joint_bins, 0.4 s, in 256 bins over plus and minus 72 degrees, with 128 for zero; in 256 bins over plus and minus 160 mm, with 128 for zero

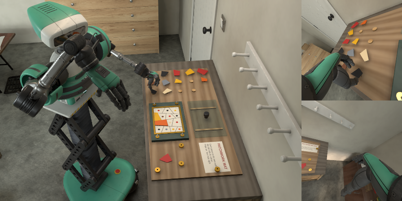R joints 124 44 -71 66 -99 104 -160, 506 -305 640, 0 0 -100, 100 0 0, 96, tips 15 -12 123, 21 106 124, 4 106 125, -13 107 122, -28 104 102. L joints -36 44 13 134 6 -101 98, 256 427 78, -1 0 -100, -16 -99 0, 39, tips 15 -20 125, 24 -74 125, 6 -74 125, -10 -40 66, -21 -39 60. Torso joints 389. Base. Camera 1012 -924 1319, -38 65 -66, 88 47 -4

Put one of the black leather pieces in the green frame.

128 128 128 128 128 128 128 255 128 128 128 128 128 128 128 128 128 128 128 128 128 128 128 126 126 126 124 126 133 130 103 128 128 128 128 128 128 128 128 128 128 128 128 128 128 128 128 128 128 128
